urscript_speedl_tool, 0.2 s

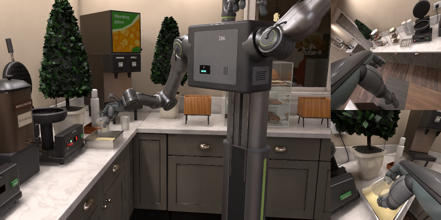R -353 399 1728, -51 86 -3, -39 -20 90, 55, tips 18 16 148, 25 91 149, 5 87 150, -14 82 145, -32 106 130. L 226 -115 878, 0 100 0, 79 0 62, 114, tips 18 13 147, 25 -124 148, 5 -124 149, -15 -125 145, -33 -123 122. Camera 547, 0 19 98, 100 0 0

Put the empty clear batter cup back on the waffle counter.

speedl(in_tool([0.067, -0.156, 0.042, -0.06, 0.46, 0.58]), a=5) # right
rq_move(165) # right
set_thumb([0.000, 0.000, 0.000]) # right
set_index([0.000, 0.000, 0.000]) # right
set_middle([0.000, 0.000, 0.000]) # right
set_ring([0.000, 0.000, 0.000]) # right
set_little([0.000, 0.000, 0.000]) # right
speedl(in_tool([-0.003, 0.000, 0.000, 0.00, 0.00, 0.00]), a=5) # left
rq_move(0) # left
set_thumb([0.000, 0.000, 0.000]) # left
set_index([0.000, 0.000, 0.000]) # left
set_middle([0.000, 0.000, 0.000]) # left
set_ring([0.000, 0.000, 0.000]) # left
set_little([0.000, 0.000, 0.000]) # left
